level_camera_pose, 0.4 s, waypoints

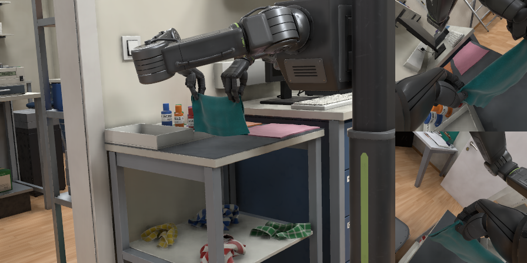R 111 142 1494, 0 100 1, -69 1 -72, 0, tips 13 38 102, 21 49 105, 5 48 104, -9 36 47, -19 35 42. L -13 143 1612, 0 100 0, -69 0 -72, 0, tips 17 -39 101, 19 -50 105, 5 -46 104, -9 -36 47, -18 -35 42. Base. Camera 1095, -1 15 99, 100 5 0
R528535624500600501431501428000t500500500i500500500m500500500r500500500l500500500 L497536653500600500431500428000t500500500i500500500m500500500r500500500l500500500 B500500500

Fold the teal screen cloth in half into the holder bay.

R528533624500600500431500428000t506533477i495477488m498480488 L497533653500600500432500427000t503468477i497523489m499518489r500501500l501501501
